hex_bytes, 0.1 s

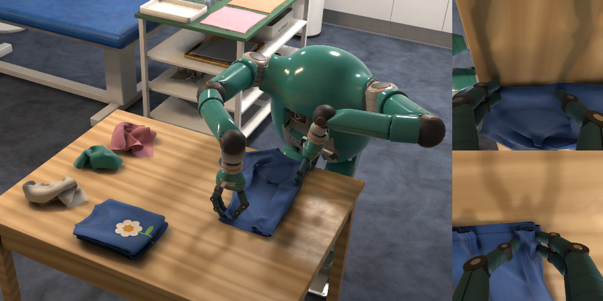R 38 1174 1462, -2 100 -6, -89 1 45, 22, tips 0 -20 145, 12 19 147, -12 19 146. L 279 1177 1672, -17 98 12, -45 3 -89, 84, tips 0 51 145, 12 -50 147, -12 -49 147. Base. Camera 1978, 1 55 84, 100 -2 0

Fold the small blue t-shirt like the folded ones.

8007A3800800800800CEC8007F380080080E8008008147FF800800800800800800581800800800800800800800800800800800800
